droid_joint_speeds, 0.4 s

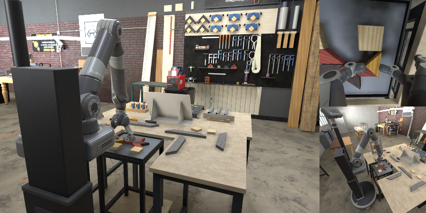R joints 1 29 11 131 -16 23 -77, 455 76 24, 1 4 -100, 1 100 4, 32, tips 0 -29 158, 30 115 165, 0 26 160, -30 119 162. Torso joints 800. Base. Camera -596 -610 543, 90 36 -24, 38 -93 1

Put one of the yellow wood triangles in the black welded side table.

[0.00, 0.00, 0.00, 0.00, 0.00, 0.00, 0.00, 0.76, 0.000, -0.009, 0.001, 0.000, 0.000, 0.000, 0.000, 0.013, 0.002, 0.000, 0.000, 0.000, 0.000, 0.000, 0.000, 0.000]
